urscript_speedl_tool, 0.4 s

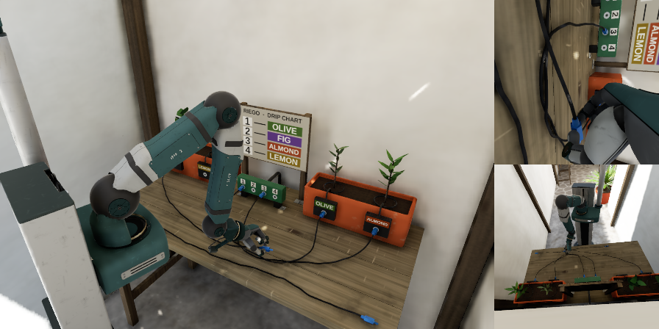R 56 787 877, 67 70 -23, 31 1 95, 4, tips 17 33 107, 18 58 108, 7 45 63. Base. Camera 847, -1 46 89, 100 1 0

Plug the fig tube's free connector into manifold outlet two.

speedl(in_tool([-0.042, 0.206, -0.059, -0.21, -0.19, -0.60]), a=5)
rq_move(255)
set_thumb([0.005, 0.018, -0.012])
set_index([0.005, -0.015, -0.013])
set_middle([0.000, 0.000, 0.000])
set_base([0.000, 0.000, 0.000])
